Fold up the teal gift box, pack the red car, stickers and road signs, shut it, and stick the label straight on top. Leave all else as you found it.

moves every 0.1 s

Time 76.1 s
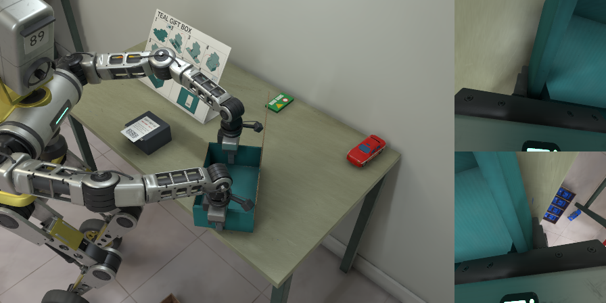C545 R493758427500600501486501401009e425693406 L502755491501600500486500401009e448689537

hold
L502502502
hold
L502503502
L502505502
L502508502
L502512502e500501499
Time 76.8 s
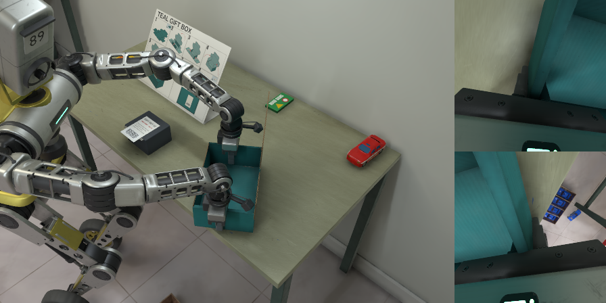C545 R493758427500600501486501401009e425693406 L502756491501600500486500401010e448690537

L502515502
L502515502
L502517502501500501500
L502520502
L502522502
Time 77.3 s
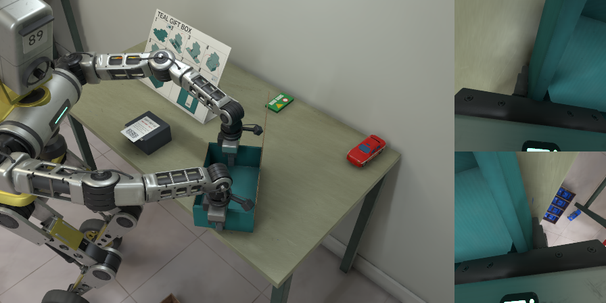C545 R493758427500600501486501401009e425693407 L502758491501600500486500401010e448690536

hold
L502520503
L501514503
L501507502
L502506502
hold
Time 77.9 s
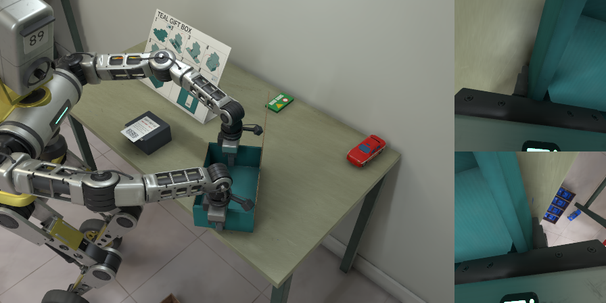C545 R493758427500600501486501401009e425693406 L502758491500600500486500401010e448691536

hold
L502502500
hold
hold
hold
L501502500
hold
hold
hold
L501501499
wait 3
L501502500500500500525
hold
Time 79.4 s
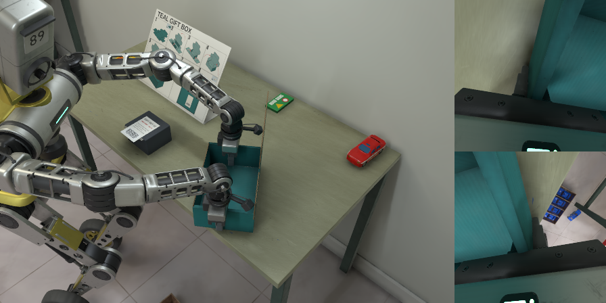C545 R493758427500600501486501401009e425693406 L502758491500600500486500401010e448690536

hold
hold
L502500499
L502482500
L502459501
L502444502
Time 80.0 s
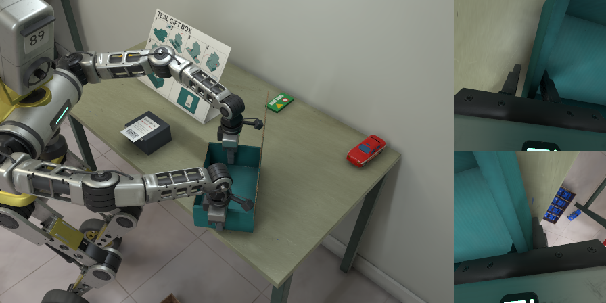C545 R493758427500600501486501401009e425693406 L502752491500600500486500401035e448686537

L500441502e495470500
R500510499 L495444509500500500500e493468510
R501506499 L488451520500501499500
R501504499 L480466536500501498500
L474480546500501497500
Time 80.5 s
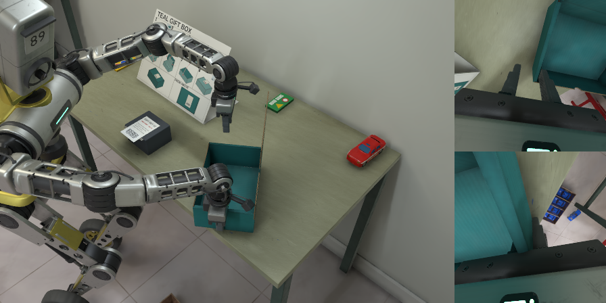C545 R493758427500600501486501401009e425693406 L499723497502600500485500401035e443671549

L470488551500502497500
L469491552500502497500e471494562
L468492553499501498500e467498558
L468492553499501498500
L469492553500502498500
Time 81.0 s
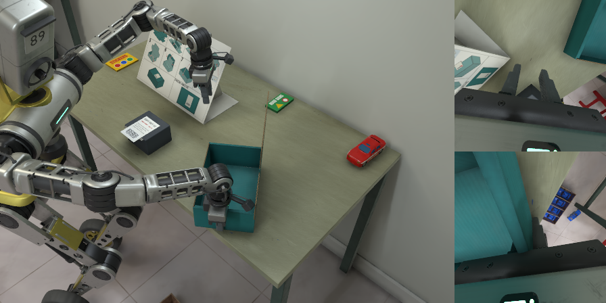C545 R493758426500600501486501401009e425693406 L481715528509600498482500402035e428669582

L469492552500502497500
L469492552500502497500
L471492550500501498500
L481496533500501499500
L493499513
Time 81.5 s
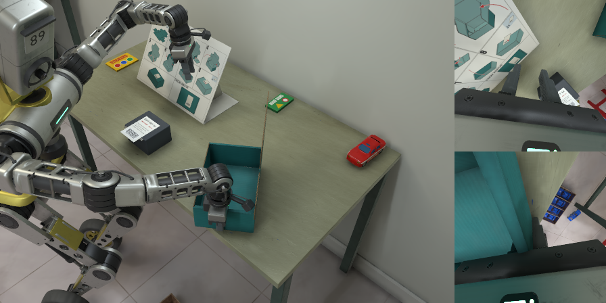C545 R493758426500600501486501401009e425693406 L466711553515599497480500402035e408679601

L500501502
hold
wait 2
L501500500
hold
L500499500
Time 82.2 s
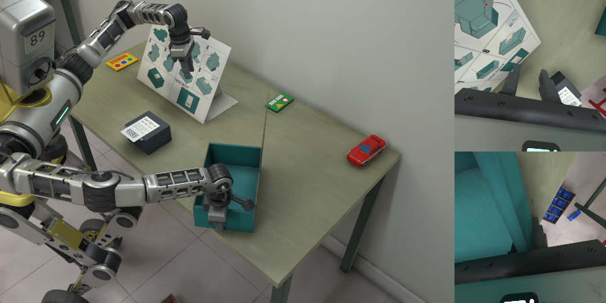C545 R493758426500600501486501401009e425693406 L466711553514599497479500402035e408679601

hold
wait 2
R500504499
R500504498 B499500502
R500504496500501500500 L500501502500499500500 B498500505
R501504496 L498501504 B497500508
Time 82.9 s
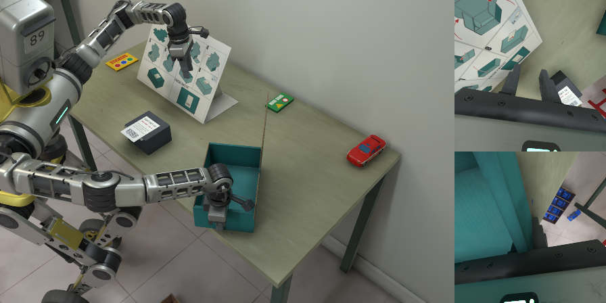C545 R494758426500600501486501401009e425693406 L464711555514599498481500402035e407679602

R502504495500501500500 L497501505500499500500 B497500511
R502504495500502500500 L497500505500499500500 B496500514
R501504492 L498500505500498500500 B495500516
R500504489500502500500 L497500504 B494500518
R500504487500503500500 L497500504 B494500520
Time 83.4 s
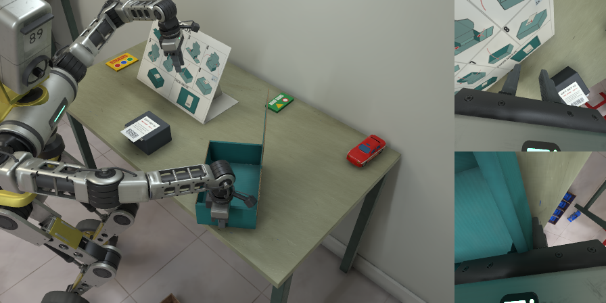C545 R495758429500600500488500401009e426693409 L457711563514599499488500401035e396681606

R499504485500503500500 L498500504500499500500 B493500521
R499504482500504500500 L499501503 B493500522
R499504481500504500500 L499501502 B493500523
R499504480500504500500 B493500523
R499504480500504500500 L500500501 B492500523
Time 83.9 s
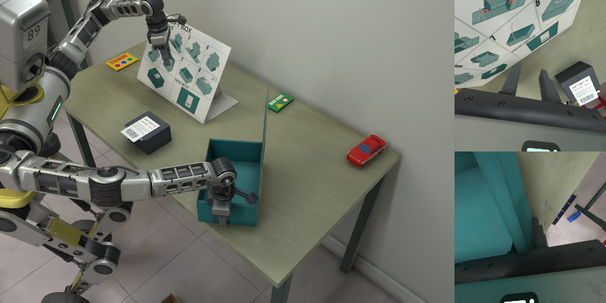C545 R496758431500600500489500401009e427694411 L444711574515599500498500400035e381682611

R498504479500504500500 B492500523
R498504479501504500500 L500500500 B493499523
R498504479500504500500e496497487 B493499521
R498504479500504500500 L502501498 B493500520
R497504479500504500500 L503501498 B494500518
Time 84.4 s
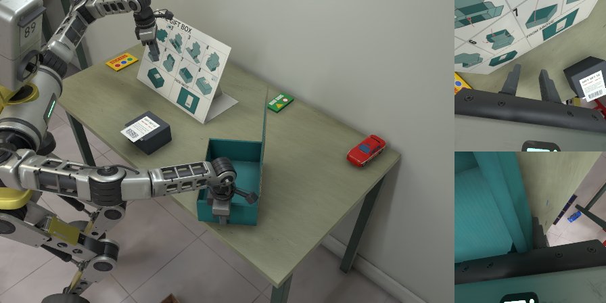C545 R496758432500600501489501401009e428692410 L433711582515599501506500400035e366681613

R496504480500504500500 L503500498 B495500516
R496504480500504500500 L503500497501501500500 B496500514
R496504481500504500500 L503500497 B496500511
R497504484500503500500 L504500496500501500500 B497500508
R497504487500502500500 L505500495500501500500 B498500506
